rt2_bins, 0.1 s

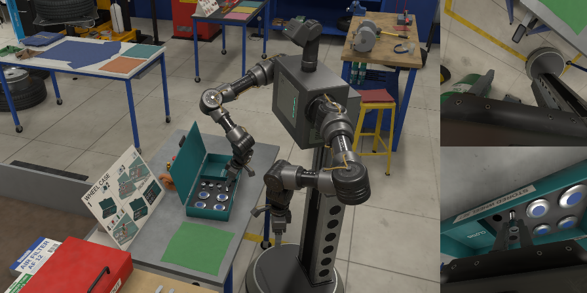R 370 -82 926, 29 -19 -94, 57 82 0, 20. L 330 451 1071, 0 0 -100, -26 -97 0, 79. Base. Camera 773 1464 2168, -19 -82 -54, -97 24 -2

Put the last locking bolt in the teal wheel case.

0 128 128 127 128 128 128 255 128 128 128 128 128 128 71 128 128 128
